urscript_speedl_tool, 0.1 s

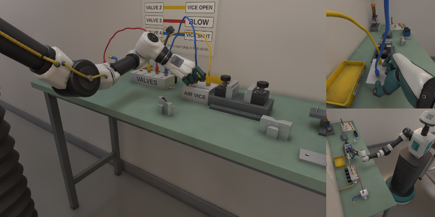R 123 250 826, 48 76 43, 71 -5 -70, 31, tips 16 15 109, 16 79 109, 6 43 71, -10 40 61, -22 40 56. Base. Camera 1181, 0 41 91, 100 0 0

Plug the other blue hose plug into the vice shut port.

speedl(in_tool([-0.082, 0.034, -0.165, 0.00, 0.00, 0.00]), a=5)
rq_move(169)
set_thumb([0.000, 0.000, 0.000])
set_index([0.000, 0.000, 0.000])
set_middle([0.000, -0.002, 0.012])
set_ring([0.000, -0.002, 0.016])
set_little([0.000, 0.000, 0.000])
set_base([0.000, 0.000, 0.00])
